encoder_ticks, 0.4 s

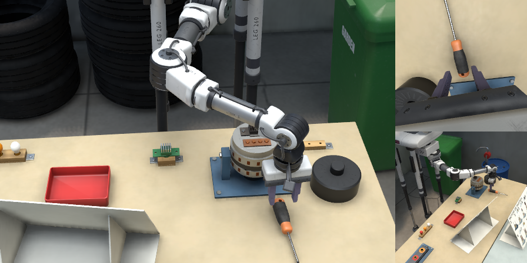R joints 28 94 -92 81 94 -88 -132, 818 130 63, 0 1 -100, 9 -100 -1, 48. Torso joints 655. Base. Camera 1876 -158 1261, -74 5 -67, 8 100 0
2366,3113,996,2969,3121,1048,545,48,655,0,0,2048

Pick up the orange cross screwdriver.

2368,3076,964,2972,3089,1085,541,48,655,0,0,2048
